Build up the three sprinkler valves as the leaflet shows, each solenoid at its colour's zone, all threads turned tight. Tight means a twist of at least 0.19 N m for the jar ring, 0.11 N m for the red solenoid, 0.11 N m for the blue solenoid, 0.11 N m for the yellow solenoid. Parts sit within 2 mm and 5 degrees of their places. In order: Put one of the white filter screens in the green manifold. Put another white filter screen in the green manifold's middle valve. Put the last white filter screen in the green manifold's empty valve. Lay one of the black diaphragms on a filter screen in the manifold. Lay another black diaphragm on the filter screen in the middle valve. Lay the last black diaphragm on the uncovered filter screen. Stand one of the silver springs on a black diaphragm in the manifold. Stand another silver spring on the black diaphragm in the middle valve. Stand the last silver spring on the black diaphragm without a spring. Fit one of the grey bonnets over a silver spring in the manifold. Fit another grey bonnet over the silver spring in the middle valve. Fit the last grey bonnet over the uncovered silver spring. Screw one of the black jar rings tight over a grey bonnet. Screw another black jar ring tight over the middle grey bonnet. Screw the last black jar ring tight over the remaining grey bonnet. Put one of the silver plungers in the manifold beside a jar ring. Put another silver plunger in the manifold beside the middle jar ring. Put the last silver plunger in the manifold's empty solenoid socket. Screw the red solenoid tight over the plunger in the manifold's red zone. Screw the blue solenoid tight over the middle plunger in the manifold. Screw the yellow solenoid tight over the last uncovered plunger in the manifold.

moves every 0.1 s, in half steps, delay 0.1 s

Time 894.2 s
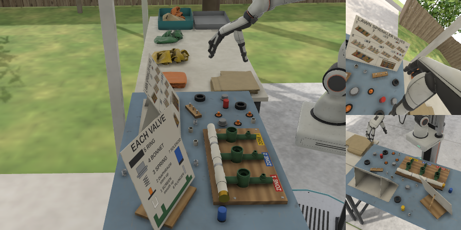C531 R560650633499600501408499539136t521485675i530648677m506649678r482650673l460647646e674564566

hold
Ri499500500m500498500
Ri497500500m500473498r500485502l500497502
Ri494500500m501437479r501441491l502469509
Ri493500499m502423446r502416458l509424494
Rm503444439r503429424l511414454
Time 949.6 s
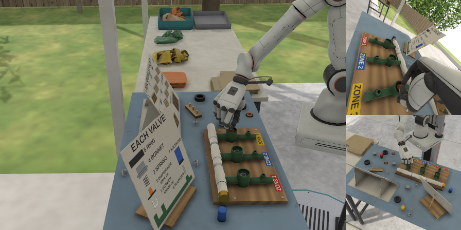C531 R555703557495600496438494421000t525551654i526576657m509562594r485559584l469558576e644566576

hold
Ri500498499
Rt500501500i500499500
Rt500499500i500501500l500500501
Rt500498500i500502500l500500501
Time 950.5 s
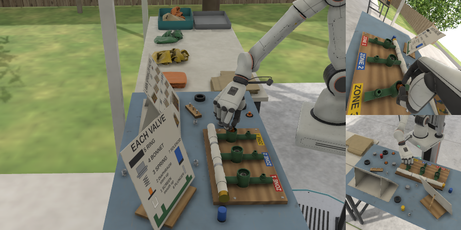C531 R555703557495600496438494421004t525547655i526582657m509562595r486559585l469557578e645566576

Rt500501500m500498505r500499506l501498504
Rm499501506l500500502
Rm499502505r500500503l500500502
Rm500501503
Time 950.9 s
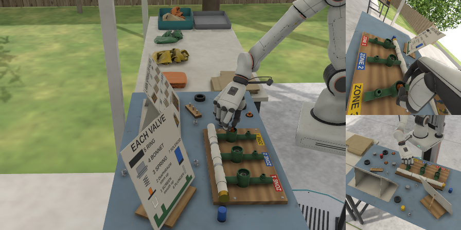C531 R555703557495600496438494421006t525547655i525587657m509560603r486557592l469555583e645566576

Rm500501502
Rl501500501
hold
R502496501t499497500i499502500
R502484501
R501470503
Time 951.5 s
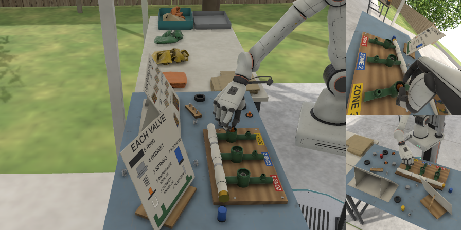C531 R555702557495600496438494421008t525546655i525588657m509562605r486557594l470555585e645566575

R500464513500506500500t500499500
R498468528500512500500
R497484549498520499500
R494498568498528499500
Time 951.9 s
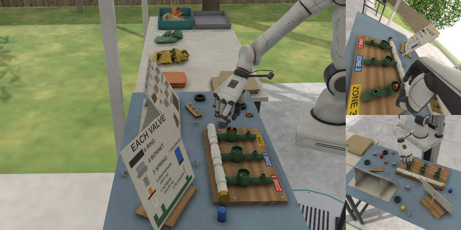C531 R554695561495600496434494425010t524544655i525589657m509562606r486557594l470555585e650565575

R495506586500536500500
R493508594503542499500
R493508600503544499500
R492508602502544501500
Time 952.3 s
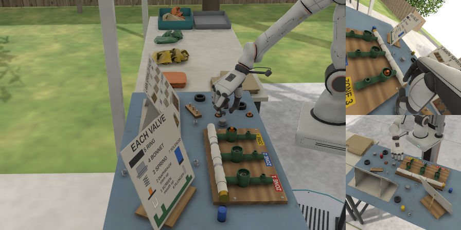C531 R553697580495600496415494447011t524544655i525589657m509562606r486557594l470555585e652565577

R493510600502542501500
R492510598504542500500
R491510593504540500500
R492512587504538500500
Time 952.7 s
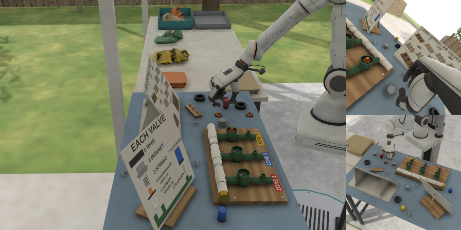C531 R551699601494600498403493476011t524544655i525589657m509562606r486557594l470555585e651565580

R495520573504532500500
R497530554504524500500
R498536532504516502500
R499538517
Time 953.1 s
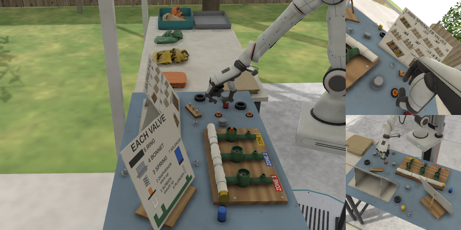C531 R550704616494600499400494498011t524544655i525589657m509562606r486557594l470555585e647567584

R501532507503502499500
R501520503
R501508498
hold
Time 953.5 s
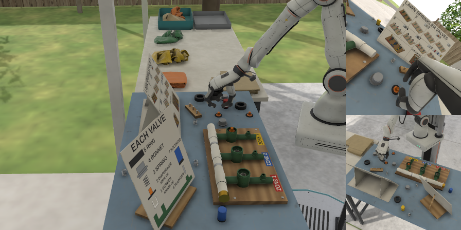C531 R549710617494600500400494499011t524544655i525589657m509562606r486557594l470555585e642569587

hold
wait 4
R501500498
hold
hold
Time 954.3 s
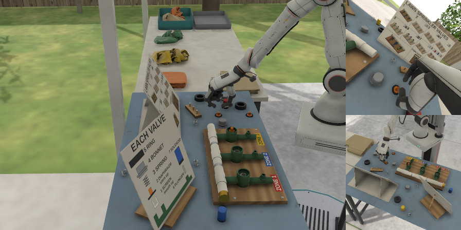C531 R549711617494600501400494499011t524544655i525589657m509562606r486557594l470555585e642569587

hold
R502508501
R502518501
R502526501499500502500
R502524501
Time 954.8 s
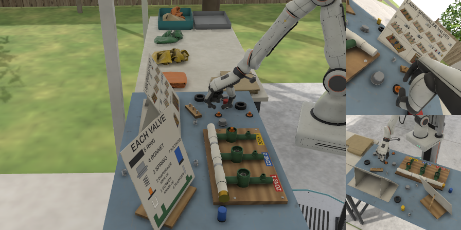C531 R550713617494600500400494499011t524544655i525589657m509562606r486557594l470555585e640569588

R503520499
R502512501
hold
R502500501
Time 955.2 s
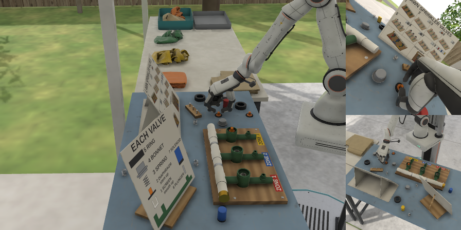C531 R549717617494600500400494499011t524544655i525589657m509562606r486557594l470555585e636571591

hold
hold
Rt500506500i501495500
hold
Ri501495500
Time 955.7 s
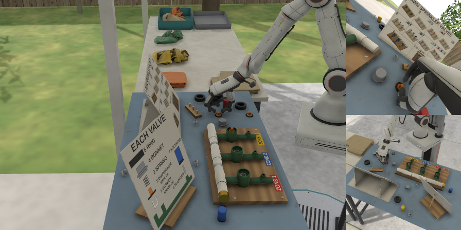C531 R550718617493600500400493499007t524547655i525587657m509562605r486557594l470555585e636571591

Rt500502500i500495500
Rt500502500i500495500
Rt500502500i500495500
Rt500503500i501494500
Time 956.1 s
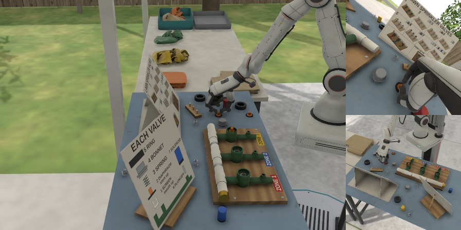C531 R550718617493600500400493499000t524551655i526581657m509562605r486557594l470555585e636571591

Rt500504500i501494500
Rt500504500i501494500
Rt500501499i500498498
Rt500502498i500497497m500500496r500501497l500501497
